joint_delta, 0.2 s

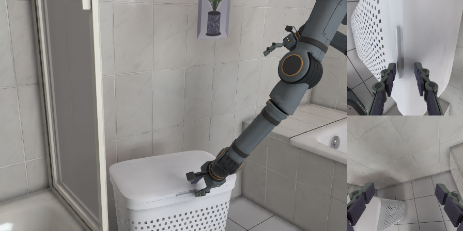R joints 0 9 114 19 -67 -157, 568 -205 991, 71 19 -68, -15 -90 -40, 106. L joints 0 22 27 131 -29 -39, 374 418 615, 68 -10 -73, 71 -18 68, 36. Torso joints 815. Camera -388 1145 1210, 74 -60 -30, -62 -78 2

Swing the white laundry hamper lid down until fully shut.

L497500506496502505500
